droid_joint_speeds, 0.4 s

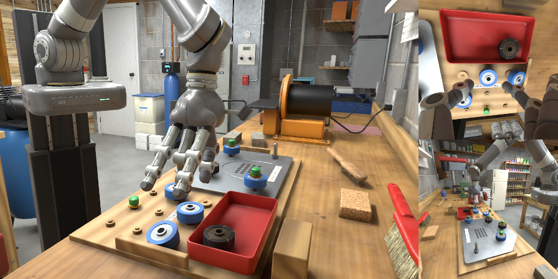R joints -24 42 -16 92 -9 52 57, 662 99 1007, 7 -12 -99, 47 -87 13, 60, tips 0 -43 176, 30 123 158, 0 41 178, -30 124 157. Torso joints 872. Camera 1115 -222 1234, -76 59 -26, 61 79 1

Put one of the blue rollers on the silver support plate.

[0.02, -0.33, 0.12, 0.64, 0.27, -0.30, 0.04, 0.60, 0.000, 0.000, 0.000, 0.000, 0.000, 0.000, 0.000, 0.000, 0.000, 0.000, 0.000, 0.000, 0.000]
